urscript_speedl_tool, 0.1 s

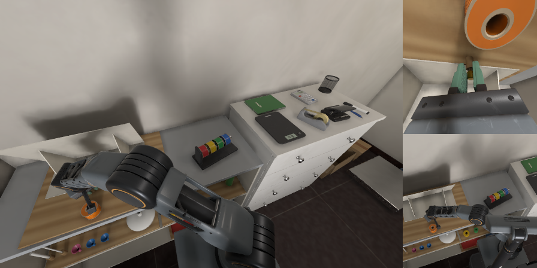R -455 605 291, -27 93 26, -69 0 -73, 15. Base. Camera 658, 0 71 71, 100 0 0

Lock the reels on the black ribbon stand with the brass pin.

speedl(in_tool([-0.017, 0.000, -0.045, 0.00, 0.00, 0.00]), a=5)
rq_move(229)
set_base([0.000, 0.000, 0.00])
